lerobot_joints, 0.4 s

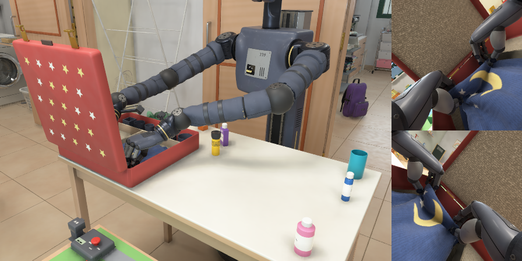R joints 64 17 -56 43 89 -32 -39, 790 -93 38, 33 26 -91, 71 57 42, 3, tips 16 37 124, 24 55 127, 5 56 128, -13 53 122, -28 55 110. L joints 77 17 -96 66 20 -38 77, 759 35 38, 41 -9 -91, -89 18 -42, 1, tips 16 -36 123, 22 -55 126, 4 -51 125, -13 -54 122, -28 -55 110. Torso joints 584. Base. Camera 1171 861 533, -59 -71 -38, -77 64 0
{"right_j1.pos": 64.2, "right_j2.pos": 16.5, "right_j3.pos": -56.5, "right_j4.pos": 42.7, "right_j5.pos": 88.6, "right_j6.pos": -31.6, "right_j7.pos": -38.7, "right_grip.pos": 3, "right_thumb_x.pos": 16.1, "right_thumb_y.pos": 36.9, "right_thumb_z.pos": 123.7, "right_index_x.pos": 23.8, "right_index_y.pos": 54.7, "right_index_z.pos": 126.5, "right_middle_x.pos": 4.6, "right_middle_y.pos": 55.6, "right_middle_z.pos": 127.7, "right_ring_x.pos": -12.7, "right_ring_y.pos": 53.0, "right_ring_z.pos": 121.7, "right_little_x.pos": -28.0, "right_little_y.pos": 54.8, "right_little_z.pos": 110.0, "left_j1.pos": 76.8, "left_j2.pos": 17.3, "left_j3.pos": -96.0, "left_j4.pos": 65.9, "left_j5.pos": 19.9, "left_j6.pos": -38.5, "left_j7.pos": 76.9, "left_grip.pos": 1, "left_thumb_x.pos": 16.3, "left_thumb_y.pos": -36.2, "left_thumb_z.pos": 123.3, "left_index_x.pos": 22.1, "left_index_y.pos": -54.6, "left_index_z.pos": 126.3, "left_middle_x.pos": 3.5, "left_middle_y.pos": -50.6, "left_middle_z.pos": 124.8, "left_ring_x.pos": -13.2, "left_ring_y.pos": -53.8, "left_ring_z.pos": 122.3, "left_little_x.pos": -28.5, "left_little_y.pos": -54.7, "left_little_z.pos": 110.1, "t1.pos": 583.8, "forward.pos": 0.0, "left.pos": 0.0, "turn_left.pos": 0.0}

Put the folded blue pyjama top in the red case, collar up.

{"right_j1.pos": 64.2, "right_j2.pos": 15.9, "right_j3.pos": -56.0, "right_j4.pos": 41.5, "right_j5.pos": 89.1, "right_j6.pos": -31.6, "right_j7.pos": -40.1, "right_grip.pos": 28, "right_thumb_x.pos": 14.8, "right_thumb_y.pos": 25.2, "right_thumb_z.pos": 124.4, "right_index_x.pos": 20.8, "right_index_y.pos": 66.7, "right_index_z.pos": 124.9, "right_middle_x.pos": 4.1, "right_middle_y.pos": 66.3, "right_middle_z.pos": 124.9, "right_ring_x.pos": -12.6, "right_ring_y.pos": 66.0, "right_ring_z.pos": 121.7, "right_little_x.pos": -27.1, "right_little_y.pos": 68.6, "right_little_z.pos": 108.7, "left_j1.pos": 76.6, "left_j2.pos": 17.2, "left_j3.pos": -96.0, "left_j4.pos": 65.4, "left_j5.pos": 19.8, "left_j6.pos": -38.1, "left_j7.pos": 76.9, "left_grip.pos": 27, "left_thumb_x.pos": 15.2, "left_thumb_y.pos": -26.4, "left_thumb_z.pos": 124.3, "left_index_x.pos": 20.8, "left_index_y.pos": -66.9, "left_index_z.pos": 124.9, "left_middle_x.pos": 4.0, "left_middle_y.pos": -67.1, "left_middle_z.pos": 124.7, "left_ring_x.pos": -12.7, "left_ring_y.pos": -66.6, "left_ring_z.pos": 121.8, "left_little_x.pos": -27.7, "left_little_y.pos": -68.4, "left_little_z.pos": 109.3, "t1.pos": 583.8, "forward.pos": 0.0, "left.pos": 0.0, "turn_left.pos": 0.0}
